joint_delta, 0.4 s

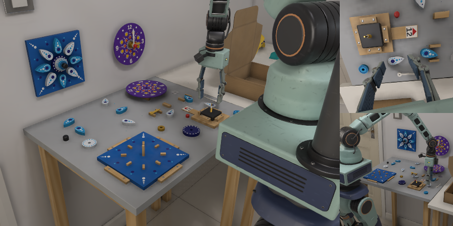R joints 25 56 -15 91 21 35 26, 464 -314 50, 0 0 -100, 98 22 0, 65. Torso joints 429. Camera -173 578 562, 60 -64 -48, -72 -70 2

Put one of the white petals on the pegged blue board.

R499503500500501497502500
